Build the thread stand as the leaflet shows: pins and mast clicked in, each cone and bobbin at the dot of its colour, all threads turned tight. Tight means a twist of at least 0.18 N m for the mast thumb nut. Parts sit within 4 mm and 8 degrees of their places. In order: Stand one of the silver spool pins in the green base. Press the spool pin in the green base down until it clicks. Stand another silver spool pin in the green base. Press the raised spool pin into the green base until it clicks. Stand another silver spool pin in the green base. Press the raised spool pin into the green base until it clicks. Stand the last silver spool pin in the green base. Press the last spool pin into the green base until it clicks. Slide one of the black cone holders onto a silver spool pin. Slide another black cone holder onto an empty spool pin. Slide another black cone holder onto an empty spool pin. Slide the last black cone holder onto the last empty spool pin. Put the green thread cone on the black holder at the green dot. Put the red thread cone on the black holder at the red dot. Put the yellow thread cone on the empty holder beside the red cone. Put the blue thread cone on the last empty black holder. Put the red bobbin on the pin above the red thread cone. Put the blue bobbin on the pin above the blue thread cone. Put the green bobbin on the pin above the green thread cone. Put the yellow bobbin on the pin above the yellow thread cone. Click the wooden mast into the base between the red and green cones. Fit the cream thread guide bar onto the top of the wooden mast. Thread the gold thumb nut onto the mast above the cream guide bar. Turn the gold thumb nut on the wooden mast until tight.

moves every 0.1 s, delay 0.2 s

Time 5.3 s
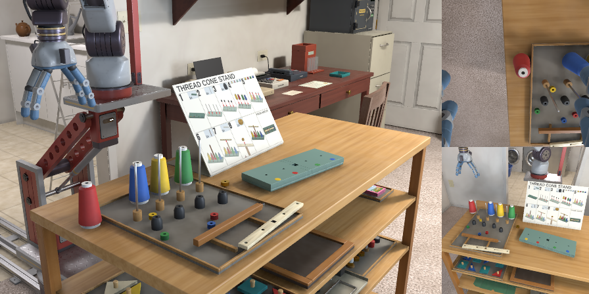C518 R408564527500600501565499576126t518426647i518574647m482574647r482426647e404468616

hold
B505500500
B518500500
B535500500
B549500500
B555500500
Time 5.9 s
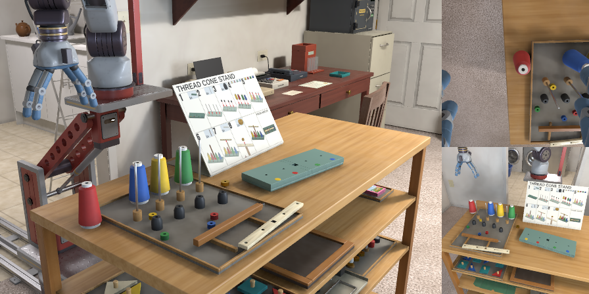C518 R411564525500600501566499576126t518426647i518574647m482574647r482426647e406468614

B553500500
B544500500
B529500500
hold
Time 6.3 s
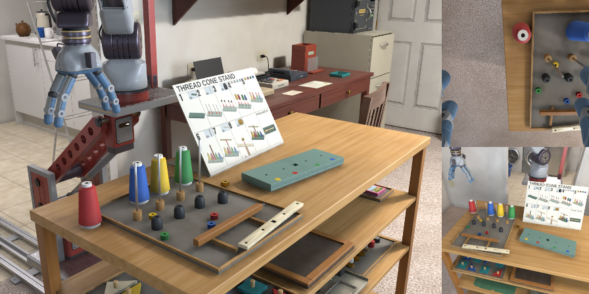C518 R427564511500600501566499576126t518426647i518574647m482574647r482426647e421468601

hold
hold
hold
hold
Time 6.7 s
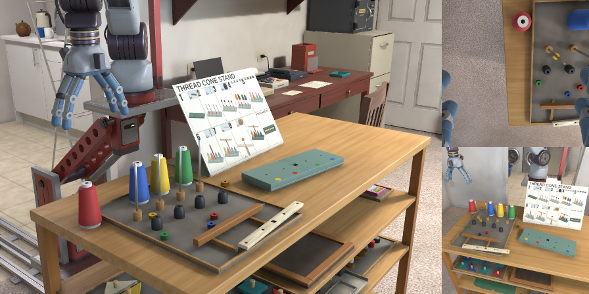C518 R430564508500600501566499576126t518426647i518574647m482574647r482426647e427468596

hold
R502497502t500502500i500498500m500498500r500502500
R505493505t500506500i500494500m500494500r500506500
R513492513t500509500i500491500m500491500r500509500
R520495520t500510500i500490500m500490500r500510500
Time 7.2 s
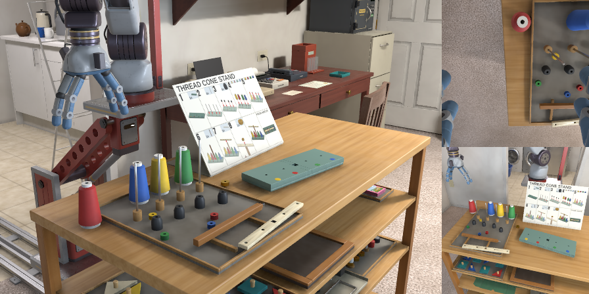C518 R431563508500600501566499576126t518428647i518572647m482572647r482428647e427468596

R528499528t500509500i500490500m500490500r500510500
R531503531t500507500i500490500m500490500r500510500
R534507534t500506500i500490500m500490500r500510500
R533510533t500505500i500489500m500489500r500511500
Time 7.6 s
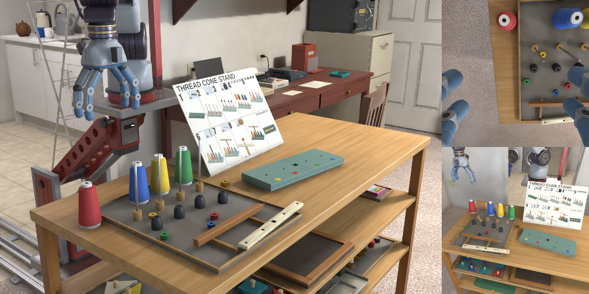C518 R440562517500600501566499576103t518440647i518559647m482559647r482441647e430463602

R533511533t500506500i500489500m500489500r500511500
R533512533t500507500i500489500m500489500r500511500
R533514533t500508500i500489500m500489500r500511500
R532516532t500508500i500489500m500489500r500511500
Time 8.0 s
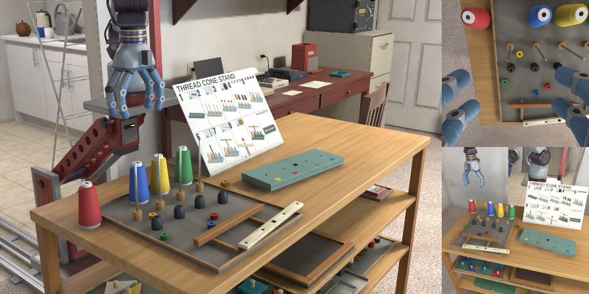C518 R453566530500600500566500575082t518448647i518546647m482546647r482454647e436457610

R531518531t500509500i500489500m500489500r500511500
R531519531t500509500i500489500m500489500r500511500
R531520531t500509500i500493500m500493500r500511500
R530522531t500509500i500494500m500494500r500506500
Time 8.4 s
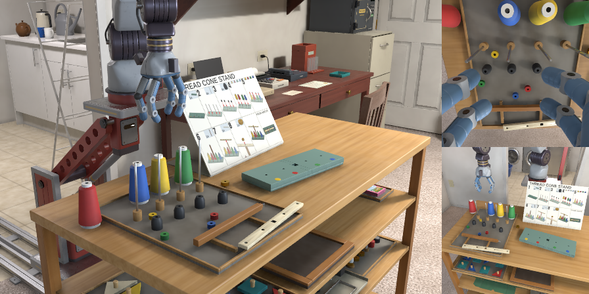C518 R466573543500600501566500575058t518459647i518533647m482533647r482467647e442455615

R529524530t500510500i500495500m500495500r500504500
R528527528t500506500
R527530526t500506500
R525533524t500503499i500495499m500495499r500504499
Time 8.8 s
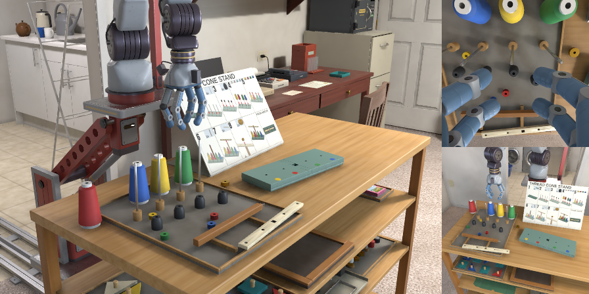C518 R479582555500600501566500575039t518471647i518525647m482525647r482475647e448455618

R521538521t500508498i500489497m500489497r500511497
R516541516t500502500i500501500m500501500r500499500
R510544510r500496501
R504543505499500499500i500506501m500506501
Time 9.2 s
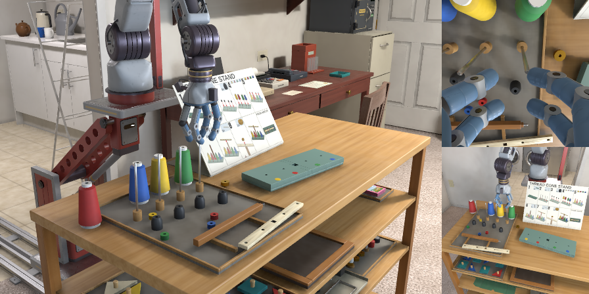C518 R488596564499600501566500575024t518477646i518518645m482518645r482482645e457459616

R501538502r500498500
R500530500
R500521499
R500513500
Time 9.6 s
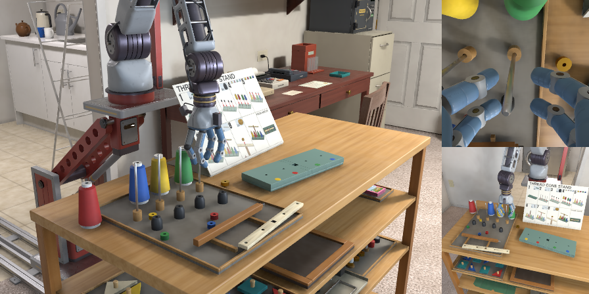C518 R490612566500600500566500575031t518476647i518524647m482524647r482476647e463467608

R500506500
hold
hold
hold
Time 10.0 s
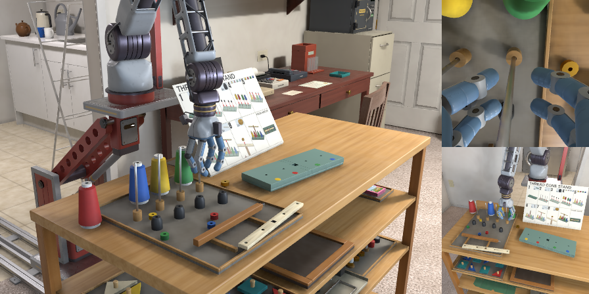C518 R490617565500600500566500575032t518476647i518524647m482524647r482476646e465471605

hold
R499501500t500502500i500498500m500498500r500501500
R498501500501500500500t500505500i500495500m500495500r500505500
R497502500t500505500
Rt500505500i500495500m500495500r500505500
R499501500t500504500i500495500m500495500r500505500
Rt500504499i500495499m500495499r500505499
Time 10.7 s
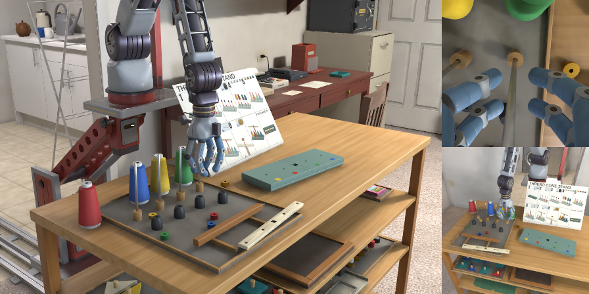C518 R489617565500600501566499575024t518480647i518520647m482520647r482480646e465471604

Rt500501500i500499500m500499500r500501500
Rt500504500i500497500m500497500r500503500
Rt500504500i500496500m500496500r500504500
Rt500505500r500504500
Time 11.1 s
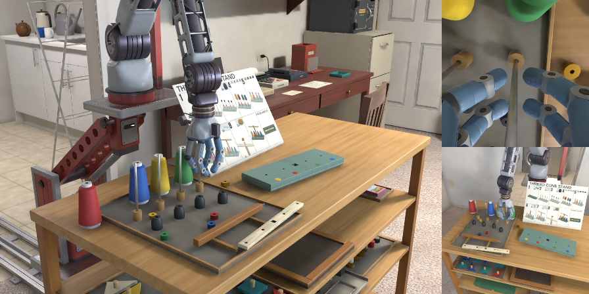C518 R489617565500600501566499575015t518485646i518516646m482516646r482485646e465472604

Rt500505500i500495500m500495500r500504500
Rt500505500i500496500m500496500r500504500
Rt500505500i500496500m500496500r500504500
Rt500499500i500501500m500495500r500504500
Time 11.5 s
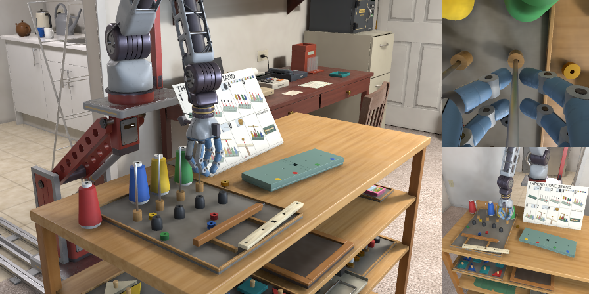C518 R489617565500600501566499575005t518490647i518512646m482512646r482488646e465472604

Rr500504500
Rt500503499i500497499m500499500r500501500
Rt500507497i500491497m500495497r500505497
Rt500510496i500488495m500491495r500509495
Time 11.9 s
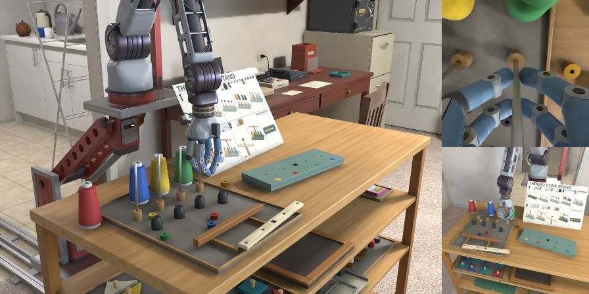C518 R489617565500600501566499575004t518491647i518512647m482507647r482492646e465472604

Rt500508497i500488495
hold
hold
R500494500
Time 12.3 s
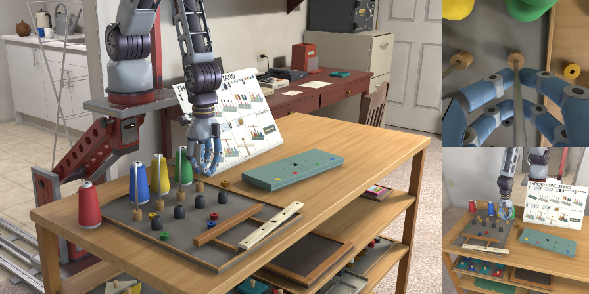C518 R489617565500600501566499575001t518493647i518510647m482506646r482494645e465472604

R500486500
R499475501
R501469501
R508470505
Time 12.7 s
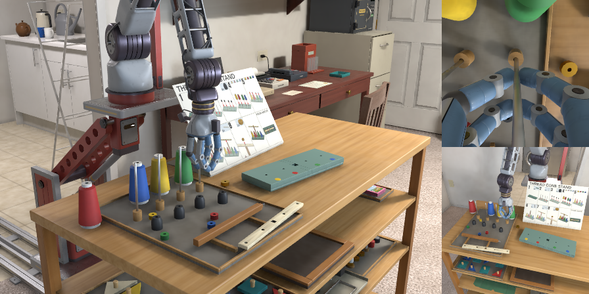C518 R489615565500600501566499575001t518493647i518510647m482506645r482494645e464470606

R518475509
R531481517
R540484523
R547488528499500500500
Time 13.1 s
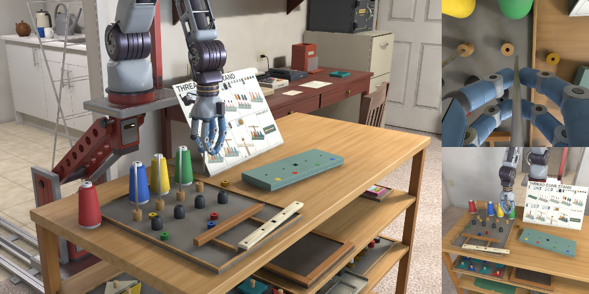C518 R493603568500600501566499575001t518493647i518510647m482506645r482494645e462463613

R548490529
R549493529
R549495528
R550497528
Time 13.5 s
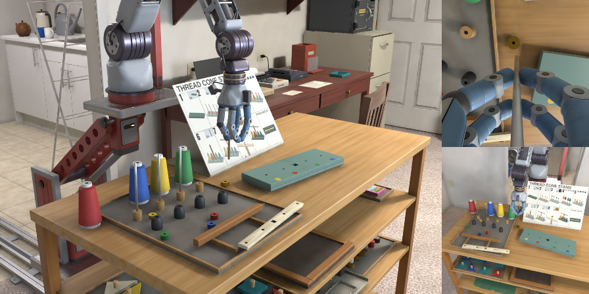C518 R512598578500600499566501575001t518493647i518510647m482506645r482494645e470461621

R549498529500500500500
R549498529
R549499529
R550500528500500499500
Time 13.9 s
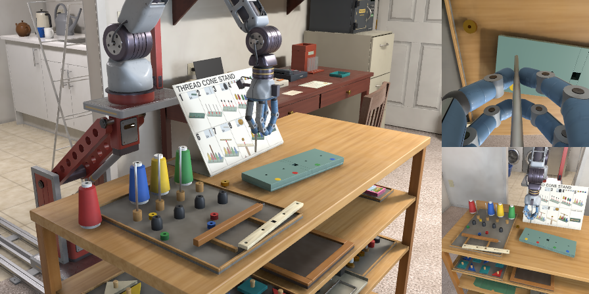C518 R532597589499600499566501575001t518493647i518510647m482506645r482494645e480464628

R550501528499500499500
R549502529
R549503529
R549505529
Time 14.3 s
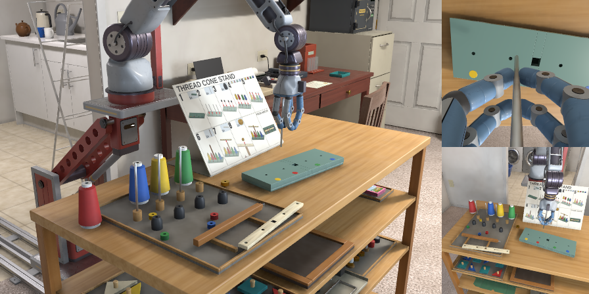C518 R552597600500600498566502575001t518493647i518510647m482506645r482494645e490469634

R549507528
R548509528499500499500
R546511527
R540514524
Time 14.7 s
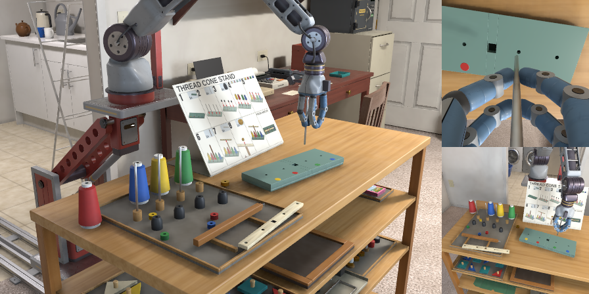C518 R572599611499600498566502575001t518493647i518510647m482506645r482494645e501477640

R532517518
R519516511
R509514505
hold
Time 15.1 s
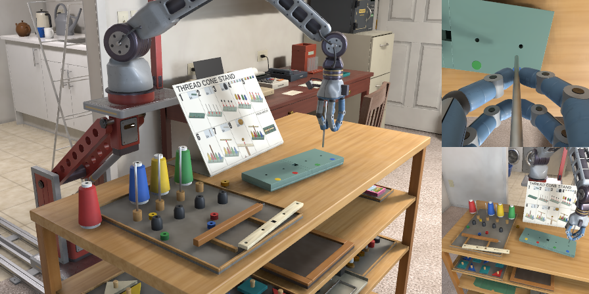C518 R587605620500600497566503575001t518493647i518510647m482506645r482494645e511488645

R500503500
hold
hold
hold
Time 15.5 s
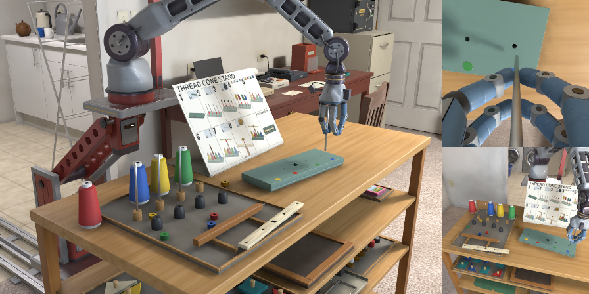C518 R589608620500600497566502575001t518493647i518510647m482506645r482494645e514491645

R497503501
R493507502501500500500
R492509502
R494508501501500500500
R497506501501500500500
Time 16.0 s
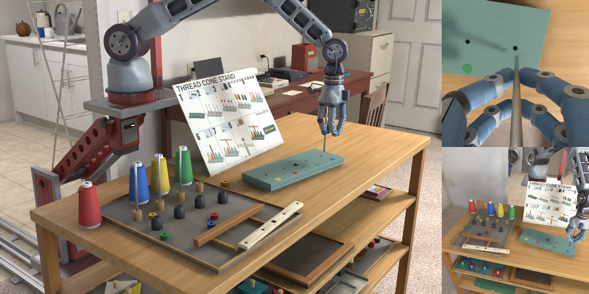C518 R587609621500600497566502575001t518493647i518510647m482506645r482494645e513491645

R499504501
R500504501
R500505500
R500506500
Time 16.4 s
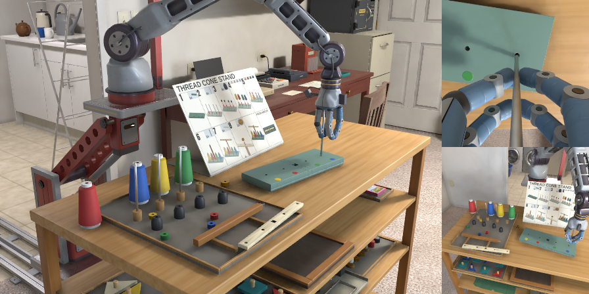C518 R586611621500600498566501575001t518493647i518510647m482506645r482494645e513491644

R500505500
hold
R500502500
hold
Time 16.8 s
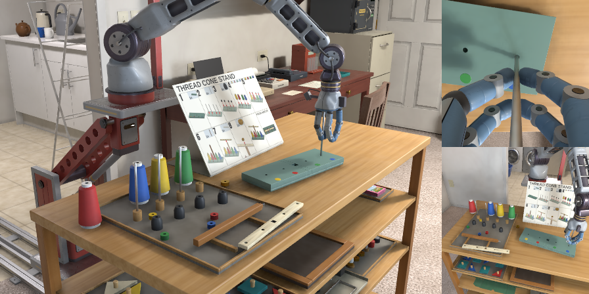C518 R586613621500600498566501575001t518493647i518510646m482506645r482494645e514493644

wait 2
Rt500504498i500495498m500496498r500504498
R500501500t500501500i500499500m500499500r500501500
Rt500499500i500501500m500501500r500499500
Rt500499500
Rt500499500i500501500m500501500r500499500
R500500500t500499500m500501500r500499500
Rt500494500i500505500m500505500r500495500
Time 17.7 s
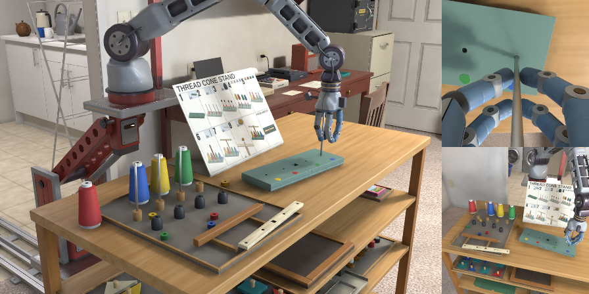C518 R586614621500600498566501575004t518492647i518512647m482507646r482492646e514493644

Rt500493499i500506499m500507500r500493500
Ri500505500
Rt500497500i500502500m500505501r500496501
Ri500499501
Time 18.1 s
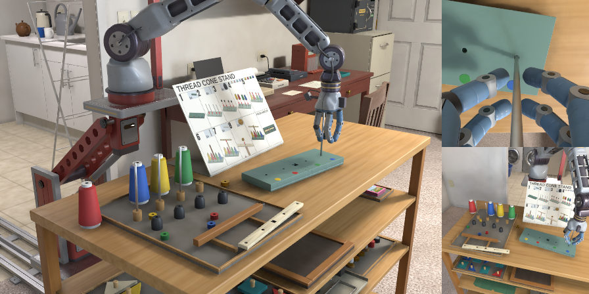C518 R586614621500600498566501575015t518486646i518516646m482512646r482487646e514493644

Ri500498500
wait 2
R499505502501500501500t500498500i500502500m500502500r500497500
R497509504502500501500
R497510503502500501500m500502500r500498500
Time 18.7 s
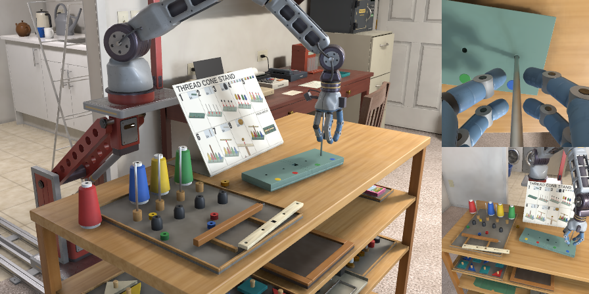C518 R586614621500600498566501575016t518484647i518516647m482516647r482484647e514493644

R499506501
R501506500
R500508500
R499510500
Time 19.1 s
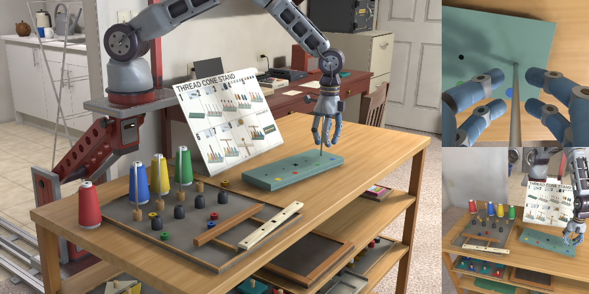C518 R585617622499600501566500575020t518482647i518518647m482518647r482482647e515495644

R499510500
R499511501
R499512501
hold
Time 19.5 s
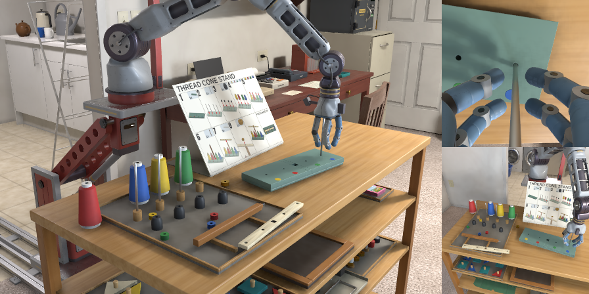C518 R585619622499600501566500575020t518482647i518518647m482518647r482482647e516496644

hold
R498501500
R498491500t500499500i500501500m500501500r500498500
R499473500t500498500i500502500m500502500
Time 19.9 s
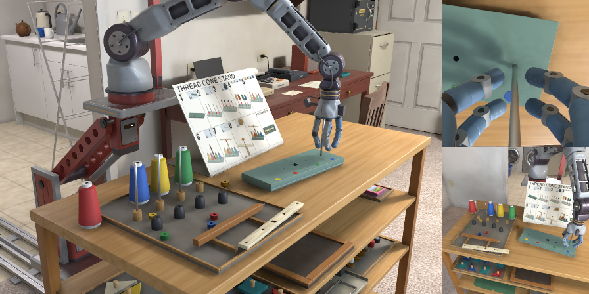C518 R585620622499600501566500575020t518482647i518518647m482518647r482482647e516497644

R498456499
R491447494
R481448487
R471453480
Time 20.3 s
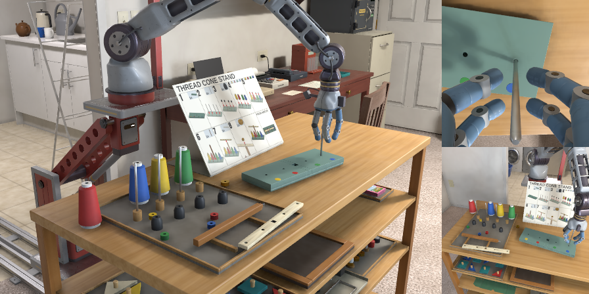C518 R585610622499600501566500575023t518480647i518520647m482519647r482480647e513490644

R464459474
R458467471
R456472469
R454478468
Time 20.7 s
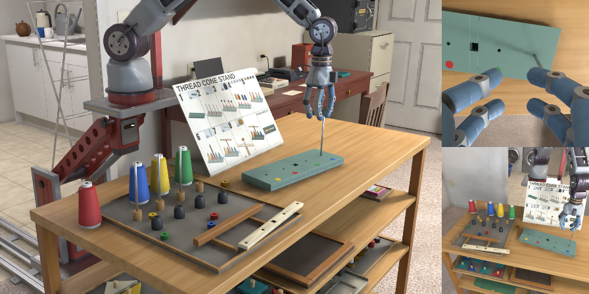C518 R574591615500600501566500575024t518480647i518520647m482520647r482480647e501475643

R453481467
R452485466
R451487466
R451490465
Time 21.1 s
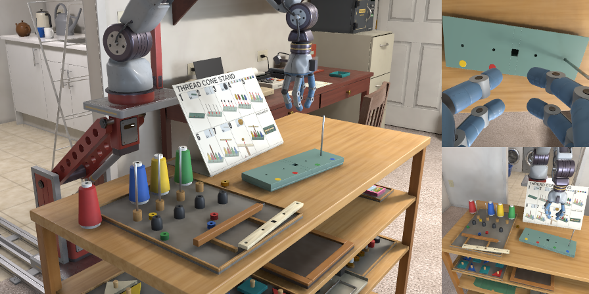C518 R556581603500600501566500575024t518480647i518520647m482520647r482480647e487464639

R451492466
R451495465
R450497466
R450499465
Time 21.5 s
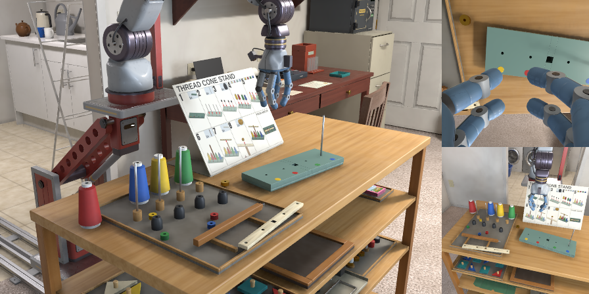C518 R536577590500600501566499575024t518480647i518520647m482520647r482480647e475457634

R450501465
R450503465
R451506466
R451510466
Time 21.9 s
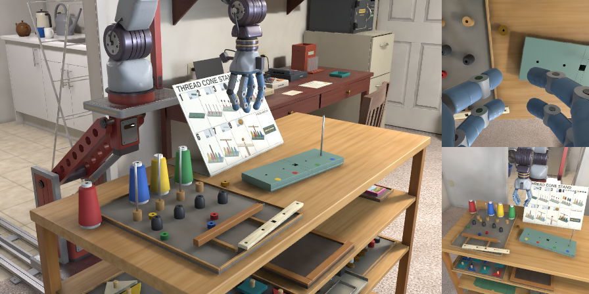C518 R515576576500600501566499575024t518480647i518520647m482520647r482480647e465454629

R452513466
R453518467
R455523469
R460531473
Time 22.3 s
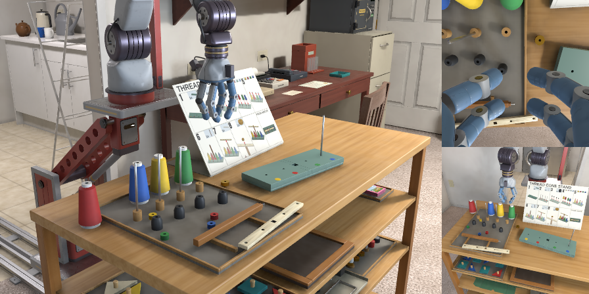C518 R495580563500600501566499575024t518480647i518520647m482520647r482480647e457455622

R468539478
R481549486
R492554494
R499552499
